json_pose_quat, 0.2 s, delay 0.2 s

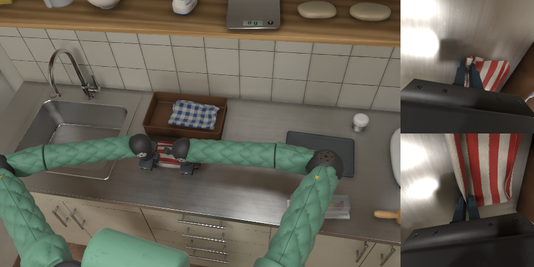R 690 74 17, 25 2 -97, 97 6 25, 8. L 688 237 16, 24 0 -97, 97 -2 24, 11. Base. Camera -120 -258 1351, 58 20 -79, 20 -98 -10
{"right": {"position": [0.690, 0.074, 0.017], "rotation": [0.083, 0.680, 0.723, 0.093], "gripper": 0.008}, "left": {"position": [0.688, 0.237, 0.016], "rotation": [0.086, 0.707, 0.696, 0.084], "gripper": 0.011}, "base": [0.000, 0.000, 0.000]}

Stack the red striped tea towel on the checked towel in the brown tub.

{"right": {"position": [0.717, 0.071, 0.087], "rotation": [0.043, 0.693, 0.718, 0.048], "gripper": 0.004}, "left": {"position": [0.716, 0.235, 0.087], "rotation": [0.044, 0.705, 0.706, 0.045], "gripper": 0.006}}
